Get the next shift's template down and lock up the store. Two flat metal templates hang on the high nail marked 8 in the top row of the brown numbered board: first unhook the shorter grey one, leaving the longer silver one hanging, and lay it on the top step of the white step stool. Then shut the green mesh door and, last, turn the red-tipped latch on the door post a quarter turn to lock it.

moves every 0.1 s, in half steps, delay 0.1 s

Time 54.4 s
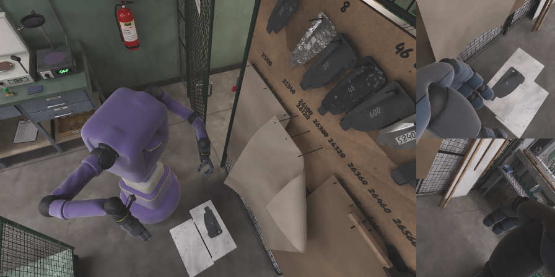C556 R439779311500600500573499432082t517489604i526592607m507592607e348751331 L510831410450571451418443501039t517487605i526433606m507433606e493811503

R497456503e500446503 L499458504e490460496
R497456503e501446504 L499458504e490460496
R499456504e501446504 L500456503e490460496
R499456504e501448504 L500456503e492458494
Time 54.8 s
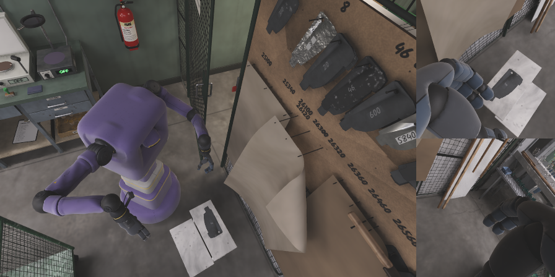C556 R439771311501600500573499432082t517489604i526592607m507592607e347740332 L510823410450571451418443501039t517487605i526433606m507433606e491803503

R497456503e501448504 L499456501e492460494
R497456503e501448504 L499456501e492460494
R499456504500500500500e501448504 L497458503e493460496
R499458504e503450503 L499460504e492460497
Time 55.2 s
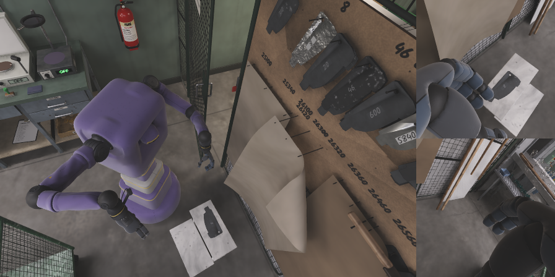C556 R440761311501600500573499432082t517489604i526592607m507592607e347729333 L510814410450571451418443501039t517487605i526433606m507433606e490794502

R497456503e503448503 L500456503e493460496
R497456503e501448504 L500456503e493460496
R499460504e503452503 L499460504e493462496
R499458504e503452503 L497458503e493462496
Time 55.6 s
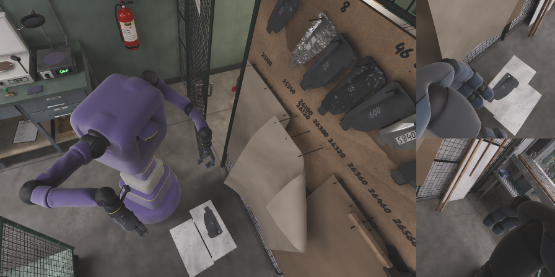C556 R440752312500600500573500432082t517489604i526592607m507592607e347719333 L510805410450571451418443501039t517487605i526433606m507433606e488786501

R497456503e503450503 L499456501e493460493
R497456503e503448503 L499456501e493460493
R499458504e504450501 L499458504e493460496
R499454504e504450501 L499456504e493460496
